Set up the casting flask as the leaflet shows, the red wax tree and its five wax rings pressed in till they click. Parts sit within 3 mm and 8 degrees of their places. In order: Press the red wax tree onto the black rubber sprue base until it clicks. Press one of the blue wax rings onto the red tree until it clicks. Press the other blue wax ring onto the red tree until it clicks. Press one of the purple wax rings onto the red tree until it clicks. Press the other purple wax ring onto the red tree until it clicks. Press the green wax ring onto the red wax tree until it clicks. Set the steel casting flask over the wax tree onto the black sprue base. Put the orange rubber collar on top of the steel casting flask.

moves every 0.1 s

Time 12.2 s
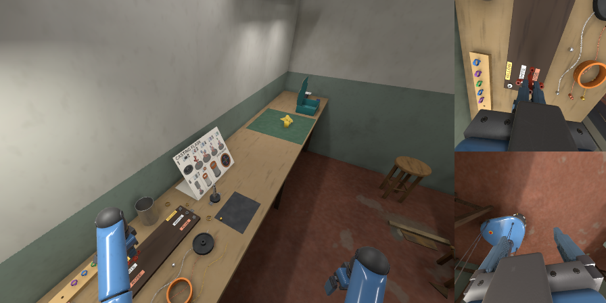C536 R605702313500600500600500499094e562662248 L410695342499600500588500452010e438657270

L550498520
L550497521
L550497521
L550496521
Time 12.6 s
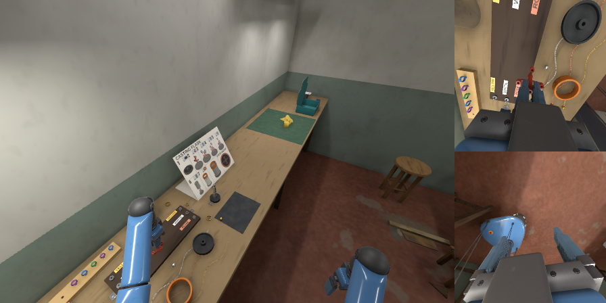C536 R605702313500600500600500499094e562662248 L432694351499600500588500452010e444656274

L550497521
L550497521
L550499520
L550501520
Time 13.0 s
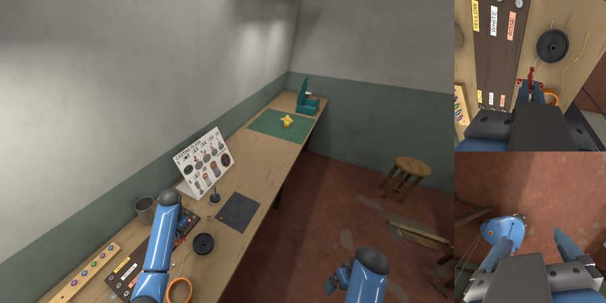C536 R605702313500600500600500499094e562662248 L451693359499600500588500452010e450653282

L549505520
L545512519
L538519516
L523521509
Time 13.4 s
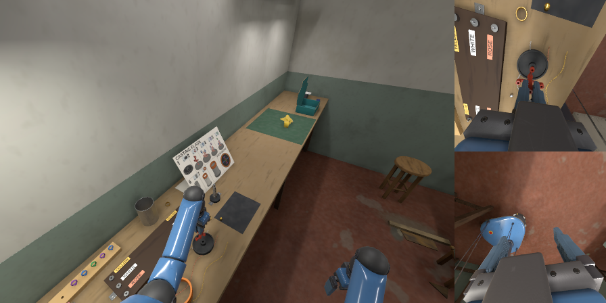C536 R604702313500600500600500499094e561662248 L472699368500600499588500452010e457648290

L509519503
L501511500
hold
hold
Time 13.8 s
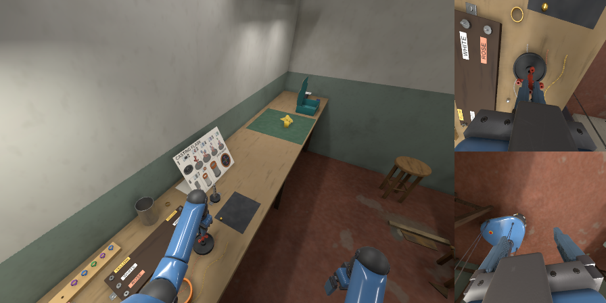C536 R605702313500600500600500499094e562662248 L474703369500600500588500452010e459648290

hold
hold
L500502501
L499508501
